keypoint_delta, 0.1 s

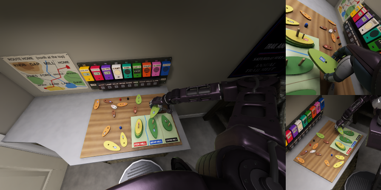R 84 555 345, 0 100 0, -88 0 47, 45, tips 12 9 104, 18 67 105, 3 67 105, -11 66 102, -24 63 92. Base. Head -17 50. Camera 682, 0 77 64, 100 0 0

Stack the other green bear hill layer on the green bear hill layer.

R495500479491501515509501485t501519497i499490499m500494499r500497500l500500500 B500500500
